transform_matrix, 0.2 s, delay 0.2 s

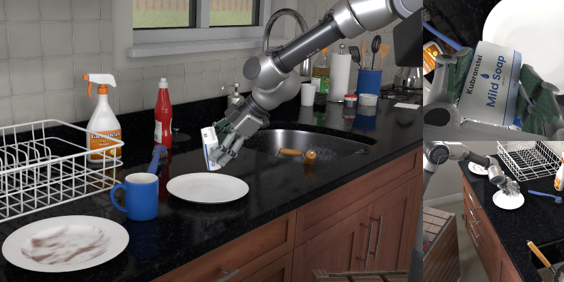R 712 419 117, 30 57 -77, -91 -8 -41, 66. Camera -555 592 498, 95 -12 -27, -12 -99 3
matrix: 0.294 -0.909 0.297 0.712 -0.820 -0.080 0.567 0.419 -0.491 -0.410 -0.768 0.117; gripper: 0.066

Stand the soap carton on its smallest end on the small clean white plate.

matrix: 0.025 -0.978 0.205 0.695 -0.759 0.115 0.641 0.425 -0.651 -0.171 -0.740 0.095; gripper: 0.063
